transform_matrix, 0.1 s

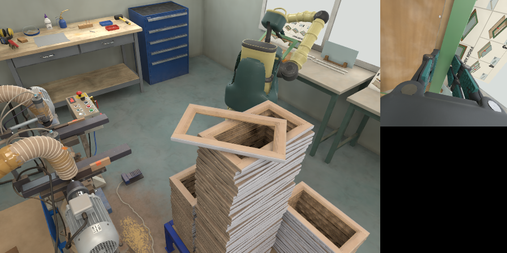R 768 89 183, 61 -26 -75, 69 -29 66, 30. Base. Camera -2038 -636 1153, 66 43 -62, 55 -84 0
matrix: 0.395 0.690 0.606 0.768 0.919 -0.295 -0.263 0.089 -0.003 0.661 -0.751 0.183; gripper: 0.030
base: 0.000 0.000 0.000

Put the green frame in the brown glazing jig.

matrix: 0.387 0.757 0.526 0.784 0.922 -0.317 -0.221 0.084 -0.001 0.571 -0.821 0.162; gripper: 0.000
base: 0.000 0.000 -0.001
